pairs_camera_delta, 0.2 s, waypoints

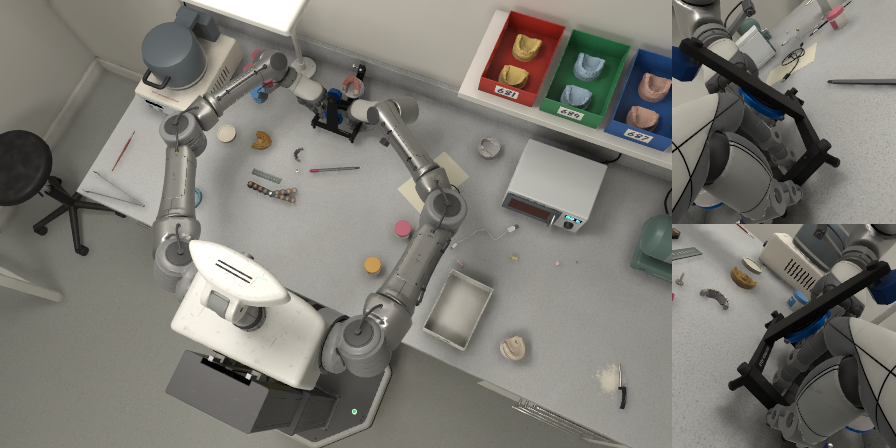R 67 -303 1728, -4 19 98, -90 -43 5, 7, tips 16 36 133, 25 58 136, 6 59 137, -11 56 131. L -49 -353 1757, 31 34 89, -85 -31 42, 7, tips 16 -35 134, 26 -58 136, 4 -59 136, -11 -56 131. Base. Camera 1599, -12 -30 -95

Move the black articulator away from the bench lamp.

R: position x=+0 y=+0 z=+3 rotation rx=+0.4 ry=+0.4 rz=+0.0 grip=-7 thumb thumb_x=+3 thumb_y=+43 thumb_z=-22 index index_x=-6 index_y=-26 index_z=-13 middle middle_x=-1 middle_y=-20 middle_z=-13 ring ring_x=+0 ring_y=-6 ring_z=-3 | L: position x=+1 y=+1 z=+3 rotation rx=+0.6 ry=-0.2 rz=-0.3 grip=-7 thumb thumb_x=+6 thumb_y=-44 thumb_z=-24 index index_x=-7 index_y=+30 index_z=-16 middle middle_x=+2 middle_y=+16 middle_z=-9 ring ring_x=+0 ring_y=+6 ring_z=-3 | base forward=+0 left=+0 turn_left=+0.0
